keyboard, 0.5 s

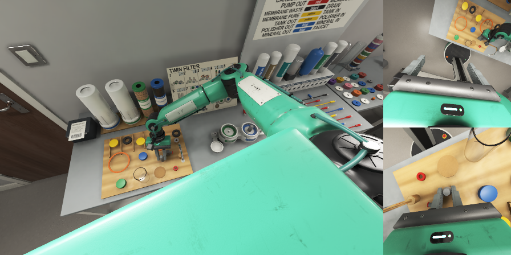R -152 709 280, 3 91 -42, -100 0 -7, 22. L -418 200 116, 0 100 0, 90 0 43, 110. Base. Head -25 57. Camera 749, 0 84 55, 100 0 0

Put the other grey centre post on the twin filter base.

R> d6 r24 w5 x22
